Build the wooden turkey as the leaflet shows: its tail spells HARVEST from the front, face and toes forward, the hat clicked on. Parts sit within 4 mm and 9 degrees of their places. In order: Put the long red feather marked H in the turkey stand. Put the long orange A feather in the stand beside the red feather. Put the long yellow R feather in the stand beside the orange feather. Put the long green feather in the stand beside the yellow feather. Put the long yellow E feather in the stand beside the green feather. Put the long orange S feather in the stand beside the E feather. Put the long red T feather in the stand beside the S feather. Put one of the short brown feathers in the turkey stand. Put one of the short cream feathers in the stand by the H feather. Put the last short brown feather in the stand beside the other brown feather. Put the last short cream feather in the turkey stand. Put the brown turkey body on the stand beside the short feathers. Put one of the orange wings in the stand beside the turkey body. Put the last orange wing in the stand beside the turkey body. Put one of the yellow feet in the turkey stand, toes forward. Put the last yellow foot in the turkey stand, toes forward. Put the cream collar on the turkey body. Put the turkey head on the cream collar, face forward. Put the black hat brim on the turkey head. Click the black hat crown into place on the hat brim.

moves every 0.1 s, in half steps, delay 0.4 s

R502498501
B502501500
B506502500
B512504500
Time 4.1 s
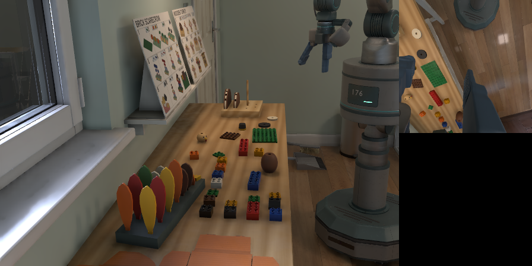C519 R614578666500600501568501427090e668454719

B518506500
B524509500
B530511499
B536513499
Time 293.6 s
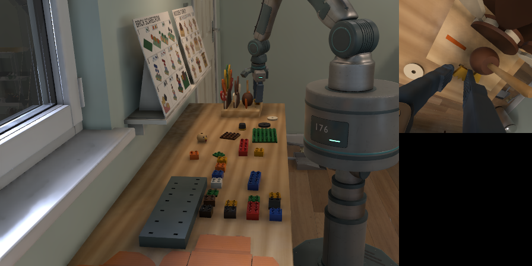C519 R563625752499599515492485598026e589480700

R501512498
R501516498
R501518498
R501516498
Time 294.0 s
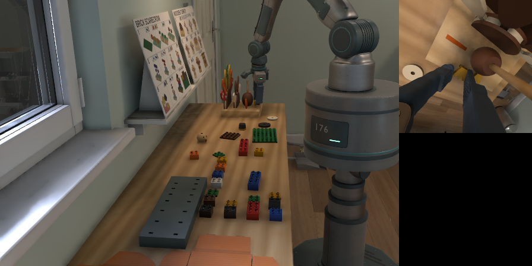C519 R563627752499599516493484598026e589481700

R501512498
hold
hold
hold
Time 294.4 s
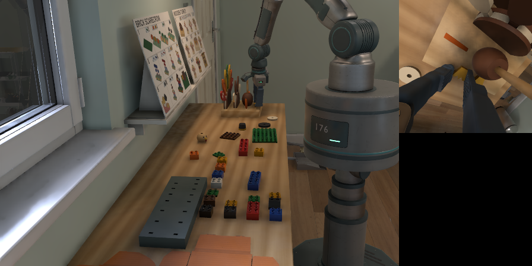C519 R564631752499599516493484598026e588484702

R501498498500500500510
R501498498500500500506
hold
hold
hold
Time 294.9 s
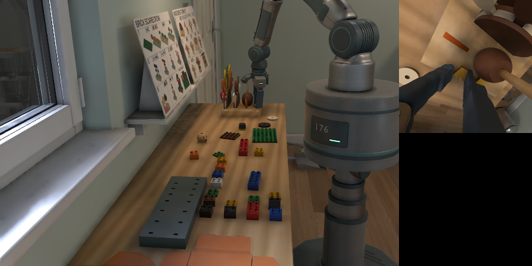C519 R564632752499599516493484598026e587484702

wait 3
R499492497
R499482497
R500468496
R501462494501498498500
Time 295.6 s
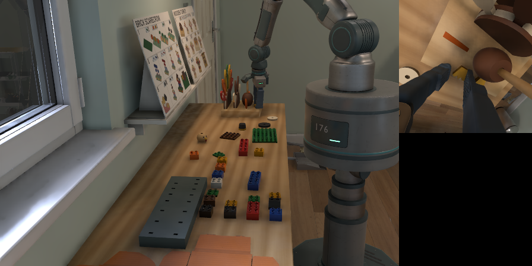C519 R564632752499599516493484598032e587484702

R502466492501494498500
R502474489498486499500
R504480486497478498500
R504486482497472498500
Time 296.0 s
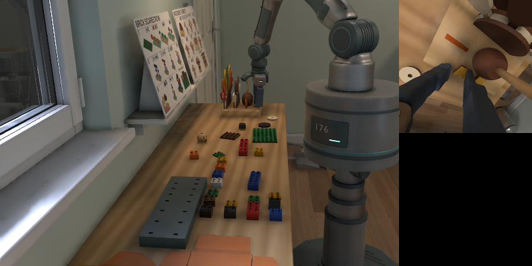C519 R564628752499599516493484598032e588480700

R506490478497468498500
R507492476497464498500
R506494475497462498500
R507496474497462498528
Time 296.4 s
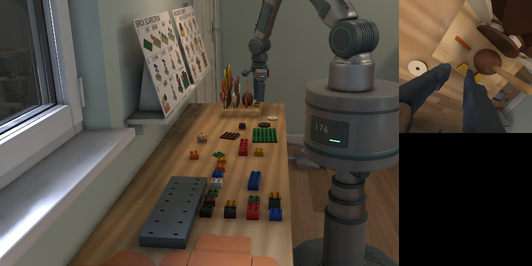C519 R564623750499599515481485597032e590477697

R507498474498462499500
R507498474498462499500
R507500474497462498500
R507500474497462498500
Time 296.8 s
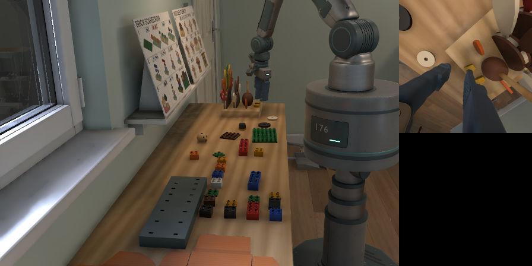C519 R565622745497599512456488589032e591475696

R507502474498462499500
R507500474498462499500
R507502474497462501500
R506502475497462501500
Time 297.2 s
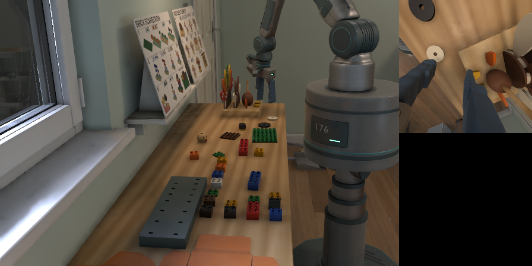C519 R566622740496599509433490574060e592473695

R508502475497462501500
R508502475499462502500
R508504475499462502500
R507506474499462502500
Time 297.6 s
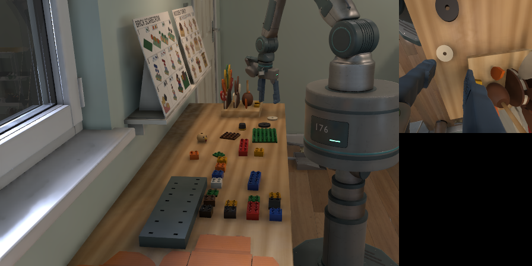C519 R568623734494600506415491552060e593473695

R506506475499462502500
R506508475499462502500
R506510475499462502500
R506510478499464502500
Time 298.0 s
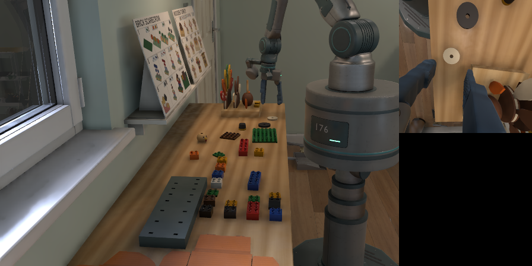C519 R569624729492600503404491527060e593472694

R504510482501468503500
R502510485501472503500
R503510488499476502500
R502512489499482502500
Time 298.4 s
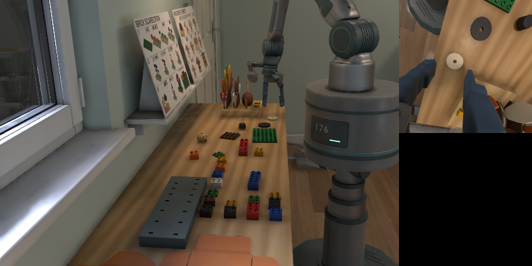C519 R570626725490600500400490500060e593473695

R502512492500490500500
R501512494500494500500
R499506497
hold
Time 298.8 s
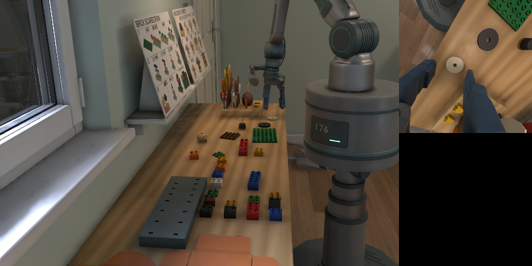C519 R570629722489599498402489481060e593475697

hold
hold
R500504500
R500510500
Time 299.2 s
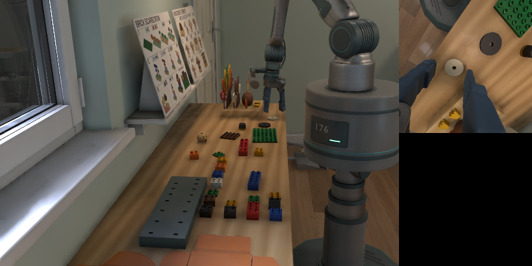C519 R570631721489599497403489477060e592476698

R498520499
R499528497
R501530498
R506524499
R506516501
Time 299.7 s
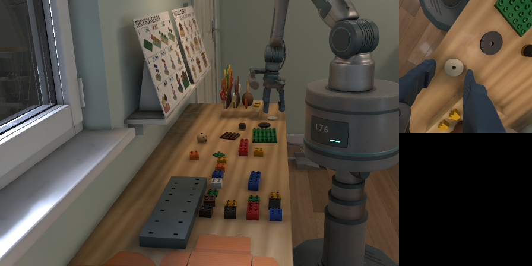C519 R570633721489599497403489477060e591478699

R506510499502502501500
hold
hold
hold
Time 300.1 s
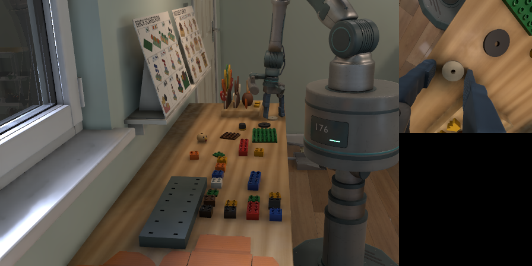C519 R570639721489599497403489477060e589483702

hold
R501498498500500500481
hold
hold
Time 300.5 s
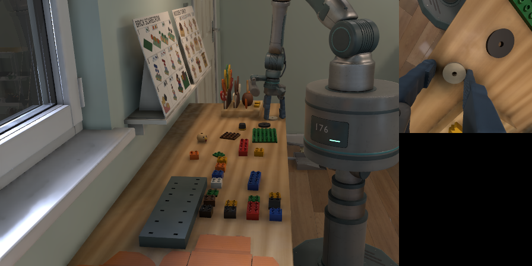C519 R571640721489599498403489478060e589483703

hold
hold
hold
hold
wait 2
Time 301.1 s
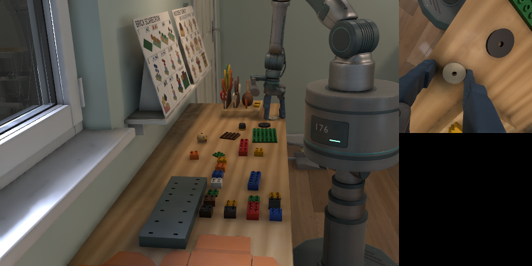C519 R571640721489599498403489478060e589483703

hold
hold
hold
R501490498
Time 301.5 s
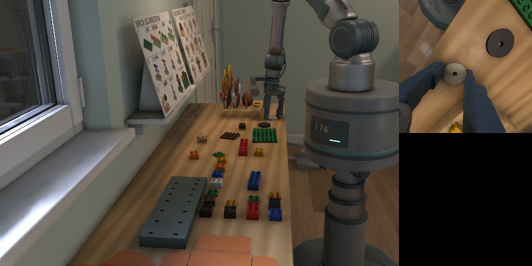C519 R571640721489599498403489478044e589483703

R500478500500498500500
R499456502500494500500
R496440507500488500500
R485422521500478500500
R476412535500472500500
R468408548501468498500
